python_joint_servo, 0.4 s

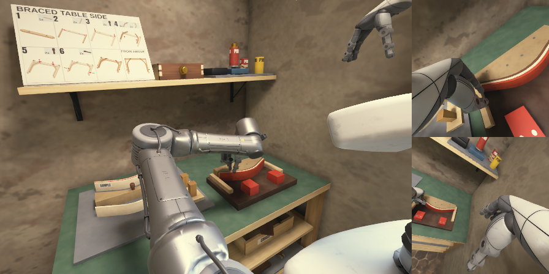R joints 137 79 -73 69 -80 112 -157, 469 -322 560, 0 0 -100, 100 0 0, 104, tips 9 -10 133, 25 112 135, 7 113 135, -11 113 131. L joints 100 39 -85 105 67 -89 107, 681 16 121, 0 0 -100, -95 -32 0, 4, tips 16 -36 134, 17 -66 136, 7 -47 80, -11 -44 71. Torso joints 592. Base. Camera -45 267 525, 93 -18 -32, -20 -98 -3
right.servo_j([2.393, 1.375, -1.279, 1.206, -1.402, 1.953, -2.733])
right.gripper.move(0.104)
right.move_thumb(0.009, -0.010, 0.133)
right.move_index(0.025, 0.112, 0.135)
right.move_middle(0.007, 0.113, 0.135)
right.move_ring(-0.011, 0.113, 0.131)
left.servo_j([1.750, 0.686, -1.477, 1.837, 1.172, -1.548, 1.865])
left.gripper.move(0.004)
left.move_thumb(0.016, -0.036, 0.134)
left.move_index(0.017, -0.066, 0.136)
left.move_middle(0.007, -0.047, 0.080)
left.move_ring(-0.011, -0.044, 0.071)
torso.move(0.592)
base.move(0.000, 0.000, 0.000)

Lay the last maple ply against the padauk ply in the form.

right.servo_j([2.393, 1.376, -1.279, 1.205, -1.402, 1.953, -2.735])
left.servo_j([1.690, 0.944, -1.475, 2.018, 1.146, -1.506, 1.795])
left.move_index(0.016, -0.066, 0.136)
